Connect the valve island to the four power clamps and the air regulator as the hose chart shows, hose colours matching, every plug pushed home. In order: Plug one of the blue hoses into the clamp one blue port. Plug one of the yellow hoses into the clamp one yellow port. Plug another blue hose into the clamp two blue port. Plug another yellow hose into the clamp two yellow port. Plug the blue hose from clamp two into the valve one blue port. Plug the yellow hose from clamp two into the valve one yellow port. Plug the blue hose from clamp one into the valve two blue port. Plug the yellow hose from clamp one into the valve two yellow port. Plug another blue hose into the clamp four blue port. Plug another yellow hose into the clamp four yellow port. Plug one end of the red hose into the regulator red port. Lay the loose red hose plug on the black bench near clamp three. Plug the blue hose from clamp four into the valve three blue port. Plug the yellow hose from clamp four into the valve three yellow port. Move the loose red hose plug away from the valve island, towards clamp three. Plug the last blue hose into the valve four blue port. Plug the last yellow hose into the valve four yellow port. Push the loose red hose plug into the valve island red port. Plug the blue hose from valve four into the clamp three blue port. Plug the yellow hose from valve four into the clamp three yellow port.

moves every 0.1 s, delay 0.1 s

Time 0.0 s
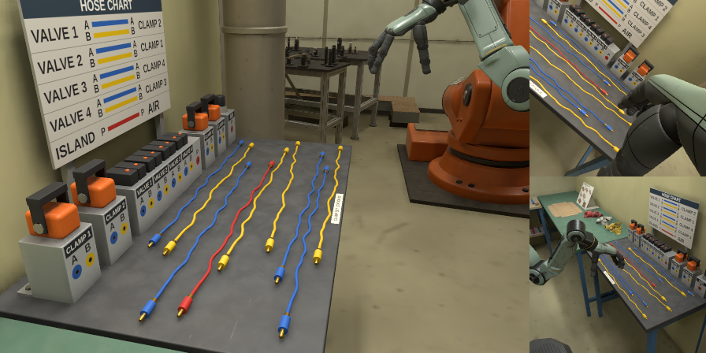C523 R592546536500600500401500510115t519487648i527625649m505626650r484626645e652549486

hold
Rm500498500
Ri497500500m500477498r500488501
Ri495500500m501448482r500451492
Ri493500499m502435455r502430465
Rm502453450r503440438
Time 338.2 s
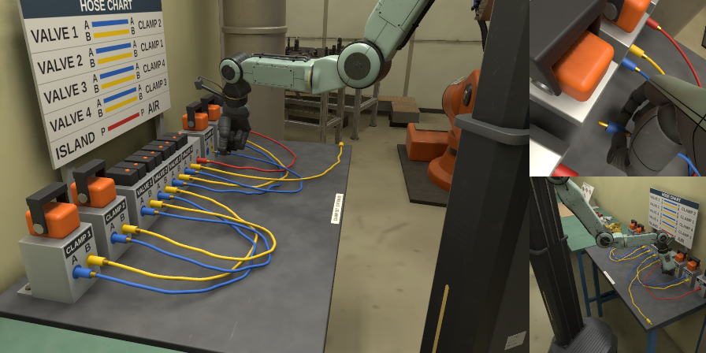C523 R470608535477590463521542588000t522547627i524574630m508555574r486552566e555535485

R499500500499506497500
R498499500499508495500
R498500500499508495500
R498500501499508495500
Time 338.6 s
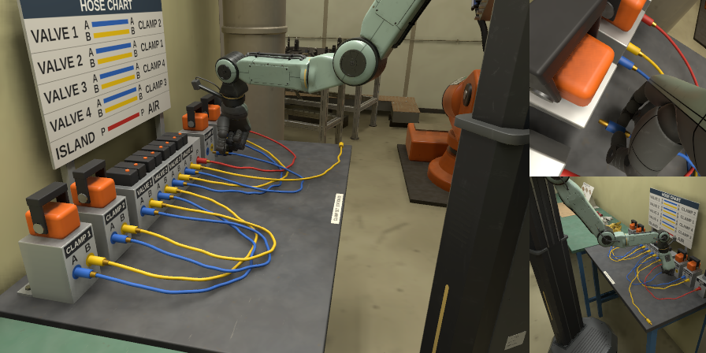C523 R470608535478591464533542585000t522547627i524574630m508555575r486552566e551533486

R498499501498508495500
R499499500499506496500
hold
hold
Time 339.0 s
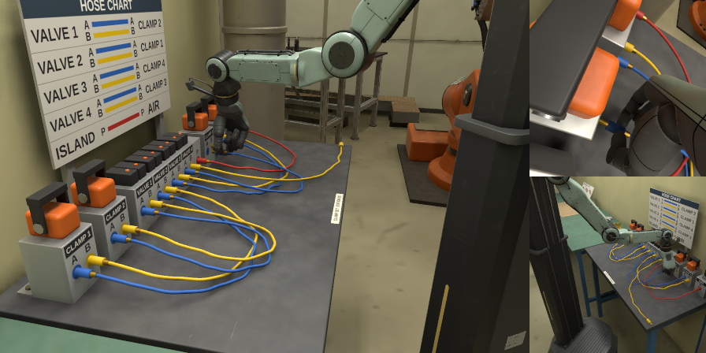C523 R470608535480591464542541581000t522547627i524574630m508555575r486552566e546530488

Rt501509496r500500501
hold
hold
R500500500500496503500
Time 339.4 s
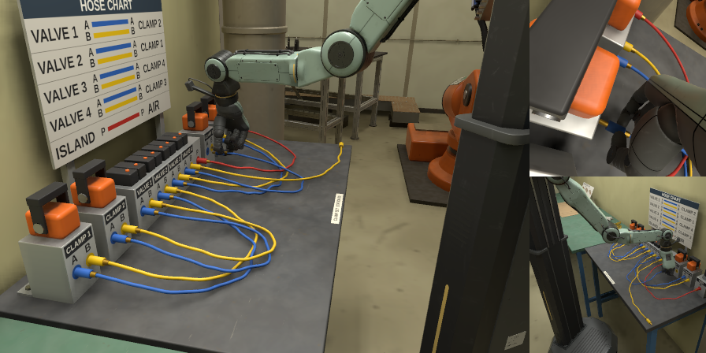C523 R470608535480591464542541581000t522547627i524574630m508555575r486552567e546530488

R500500500501493507500
R502500500502492508500
R502499501503492507500t501510495i502490495
R501499501502495505500t501509495
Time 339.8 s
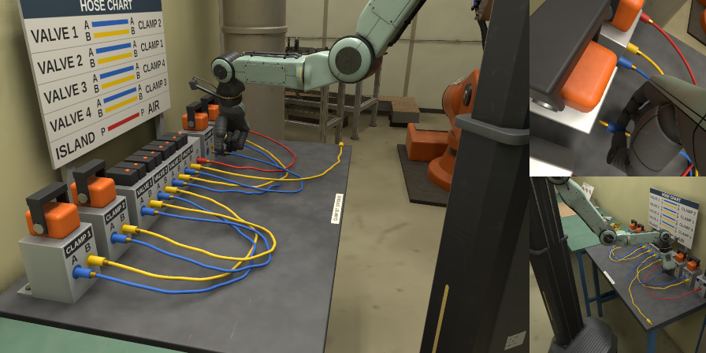C523 R469608535475590464528542586000t521547627i524574630m508555575r486552567e553534485

Ri502491496
hold
hold
R500500500500501499500t501508496
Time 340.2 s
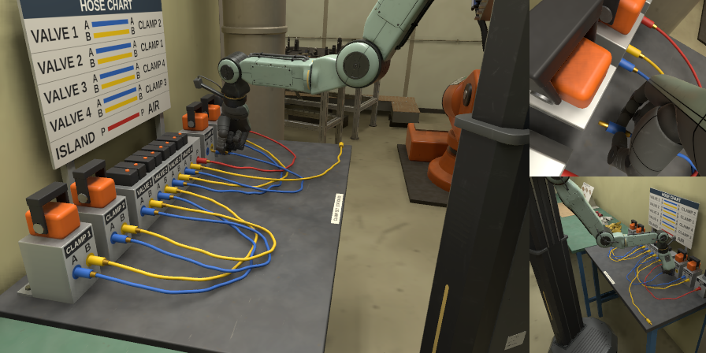C523 R469608535474590464526542587000t521547627i524574630m508555575r486552567e555535485

R500500500499504498500
R499500500499507497500
R499501500499505497500
hold
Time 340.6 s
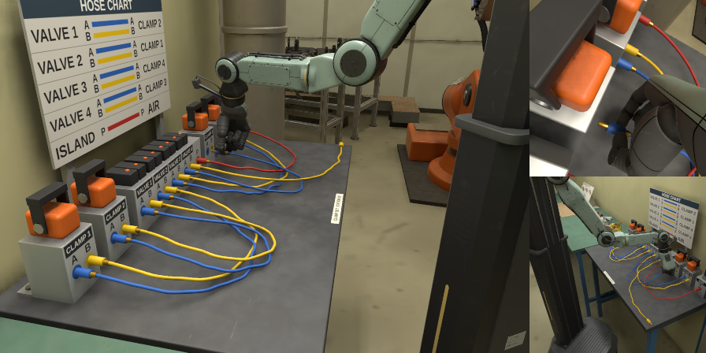C523 R469608535474590465533542584000t520547627i524574630m508555575r486552567e552534486

hold
R501499500
R500499500500501500500
R498499500500503499500
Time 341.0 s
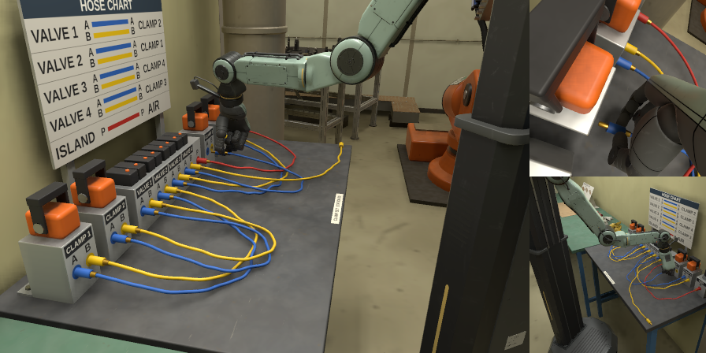C523 R469608535475590465534542584000t520547627i524574630m508555575r486552567e551533486

R495499500499504498500
R494500500499503498500
R495501501
R495500501
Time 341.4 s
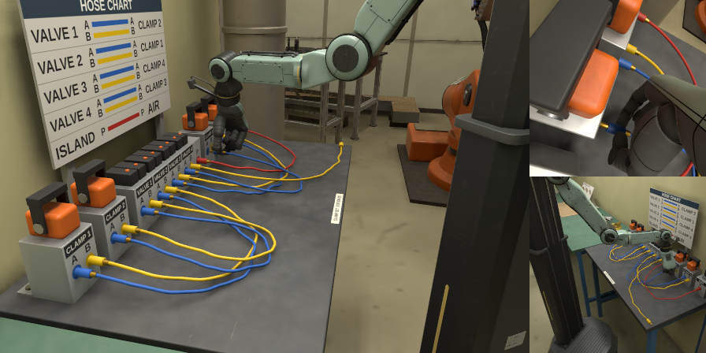C523 R467608536475590465539542582000t520547627i524574630m508555575r486552567e548531487

R496499501
R497500501
R496500501
hold
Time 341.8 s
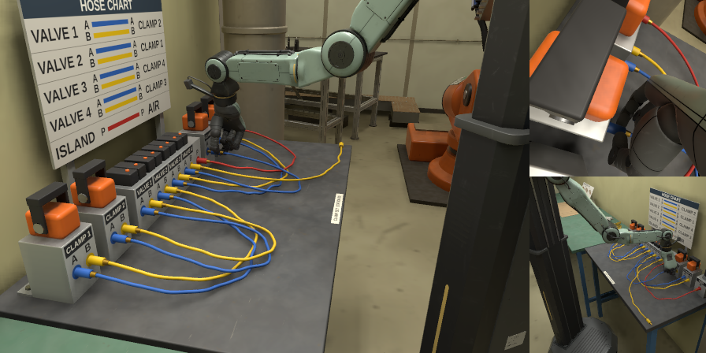C523 R465608536475590465539542582000t520547627i524574630m508555575r486552567e546530488

Rt502509495i501490495
Rt503512494i502487494
Rt503514492i503485492
Rt504517490i504482490
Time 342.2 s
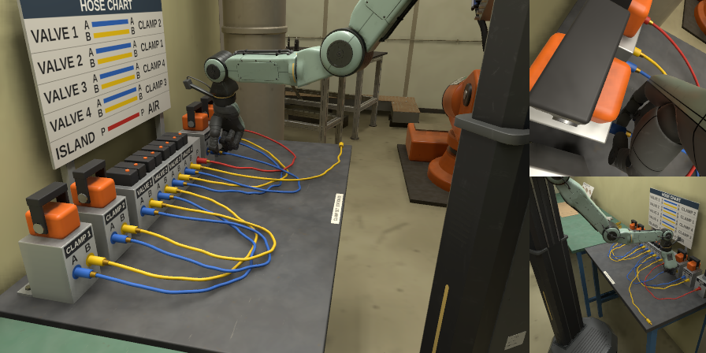C523 R465608536475590465539542582000t520547627i524574630m508555575r486552567e546530488

R496499501500501500500t504519489i503480488
R492498502500503499500t504519489
R489497502499503499500i498481489
R488497501499503499500
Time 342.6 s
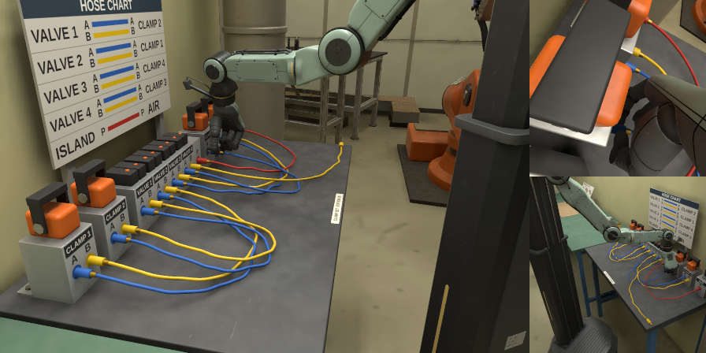C523 R464608537475590465543543580000t518549627i527574629m508555575r486552567e543527490

R489498501500503499500
R488498502500502499500
R486498503500501500500
R485498503500501500500
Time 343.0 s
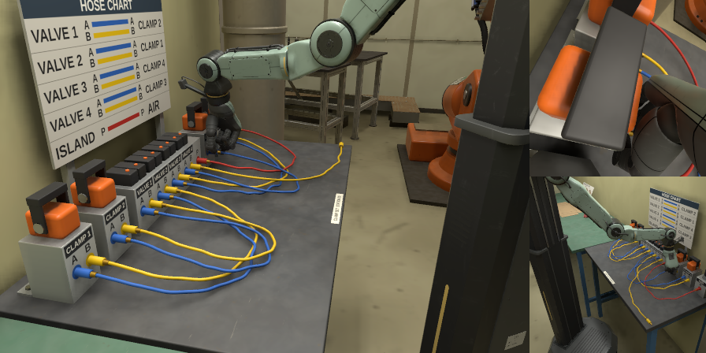C523 R462608537476591465547542578000t516549626i524574629m508555575r486552567e538524492

R488498502
hold
R489497502500499501500
hold
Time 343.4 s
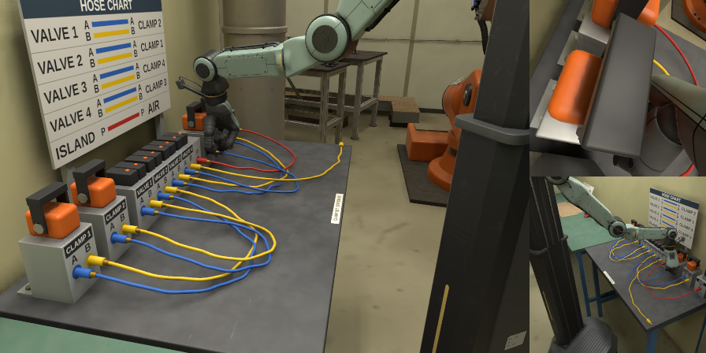C523 R461608537475591465548542577000t515549626i524574629m508555575r486552567e537523492

R491498502
R497498500
R504499499
R504500499
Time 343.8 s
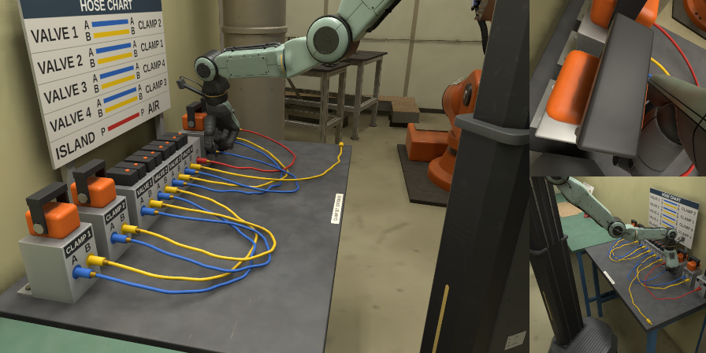C523 R462608537475590466547543577000t516549627i524574630m508555575r486552567e540525491

R503500499500500499500t508517490i503482490
Rt508515491i503484491
Ri503483491
R502500500t507518489i504481490
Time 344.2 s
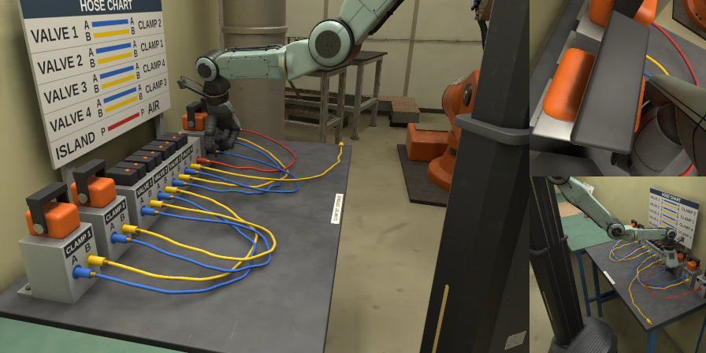C523 R462608537475591466547542577000t518548627i525574629m508555575r486552567e540525491

Rt507519488i503480489
Rt505515491i503485492
Rt502505498i501495498
Rt499500500i498501500
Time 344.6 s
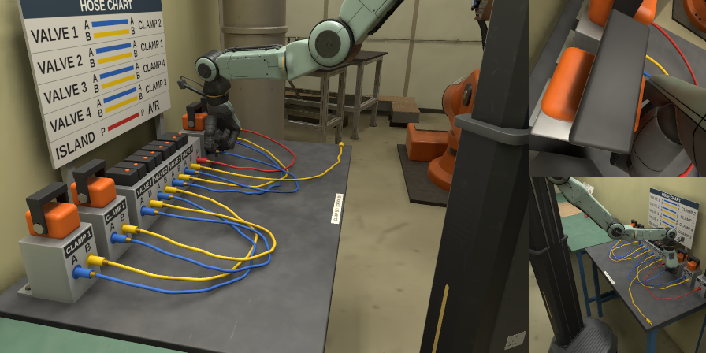C523 R462608537475591466547542577000t518547627i525573630m508555575r486552567e540525491

Rt500499500
Ri499501500
Rt501499499i499501499
Rt500498499i499503499
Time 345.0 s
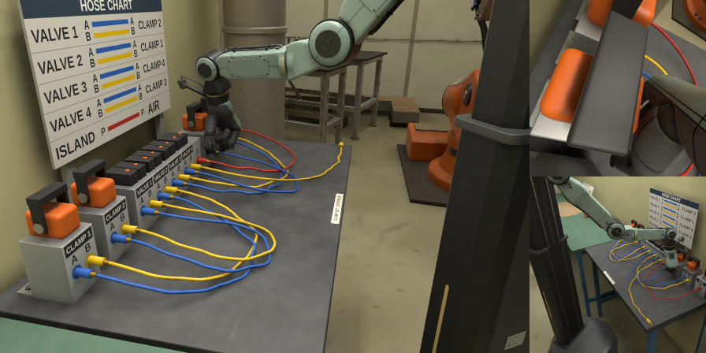C523 R463608537475591466548542577001t518545627i524575630m508555575r486552567e540525491

Rt502491502i499506500m500499504r500498503
Rt503488501i499506500m500499507r500499506
Rt504492501i500503501m500500507r500499506
Ri500499501m500500507r501499507
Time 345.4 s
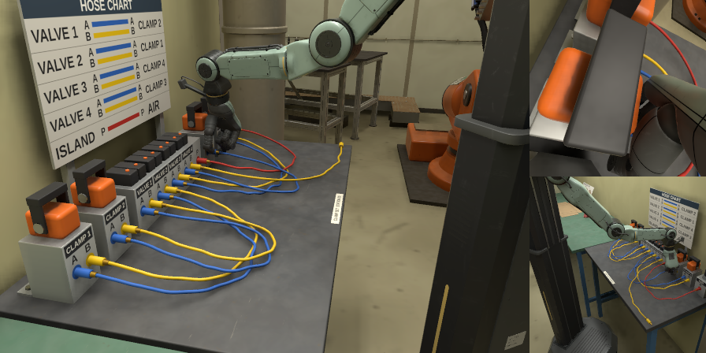C523 R463608537475591466548542577014t521535628i523581630m508554581r486551572e540525491

Ri500497501m500499506r501499506
Rm500499505r500498505
Rm500499504
Ri500499500r500499502
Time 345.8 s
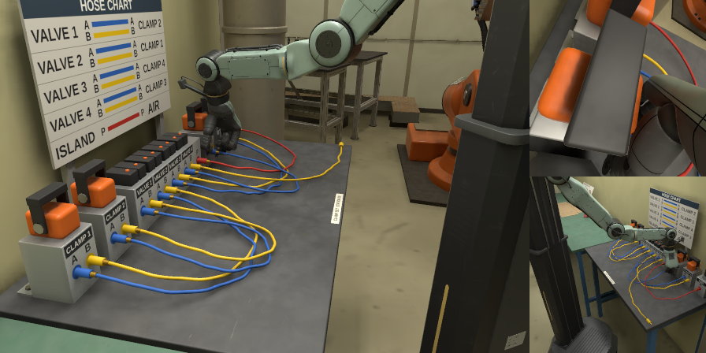C523 R463608537475591466548542577012t522535628i523579631m508553588r486549579e540525491

R501498500
R506491503
R514484506500501500500
R527485510502505499500
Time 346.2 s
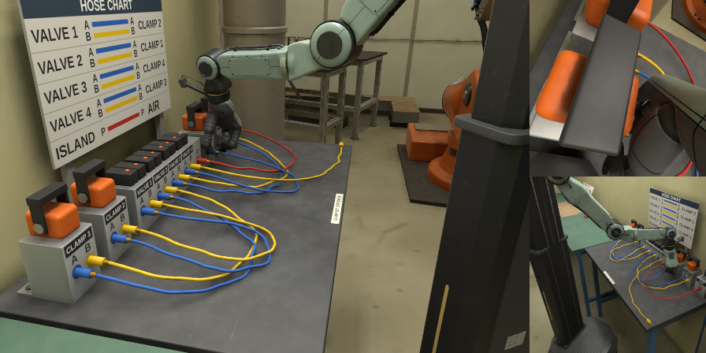C523 R464605538475591466548542577011t522535628i523578631m508552589r487548580e543527490

R540491514504510498500
R550495517505513498500
R555497518506515498500
R557499519507516496500
